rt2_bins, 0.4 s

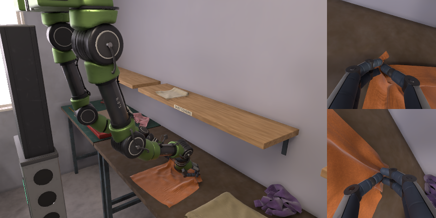R 598 -110 828, 71 0 -71, 60 -52 60, 0, tips 0 -6 143, 12 6 145, -12 6 145. L 596 112 828, 67 0 -74, 11 -99 10, 0, tips 0 7 143, 12 -7 145, -12 -7 145. Base. Camera -195 -994 1607, 52 79 -33, 83 -55 0

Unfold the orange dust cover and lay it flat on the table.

0 128 128 122 128 128 128 254 128 128 128 128 128 128 128 128 128 128 128 122 128 128 128 255 128 128 128 128 128 128 128 128 128 128 128 128
